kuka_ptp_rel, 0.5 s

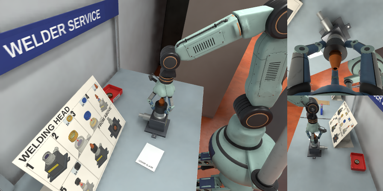R joints -11 -4 118 -3 55 165, 345 63 142, 1 0 -100, -89 -45 -1, 56, tips 0 -35 146, 31 19 146, -31 17 146. Torso joints 198. Base. Camera 281 631 667, 20 -75 -64, -95 -30 6

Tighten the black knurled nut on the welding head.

PTP_REL {A1 -0.05, A2 0.02, A3 -0.13, A4 -0.22, A5 0.04, A6 -46.16}
GRIP(63.6)
SET_thumb({thumb_x 0.0, thumb_y -3.1, thumb_z 0.0})
SET_index({index_x 1.5, index_y 1.4, index_z 0.1})
SET_middle({middle_x -2.3, middle_y 1.4, middle_z 0.1})
